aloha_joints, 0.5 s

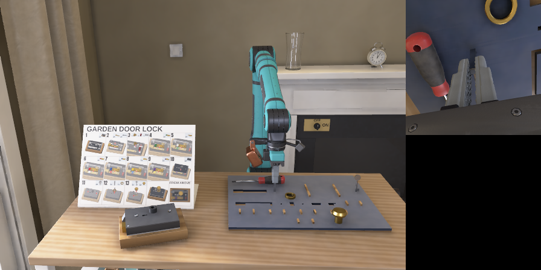R joints -2 -12 121 0 71 91, 519 19 66, 0 0 -100, 100 2 0, 7. Camera 1788 -126 681, -94 -9 -33, -8 100 -3
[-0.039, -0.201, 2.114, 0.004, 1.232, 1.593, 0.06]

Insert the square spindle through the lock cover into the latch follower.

[-0.015, -0.216, 2.010, 0.004, 1.343, 1.556, 0.00]
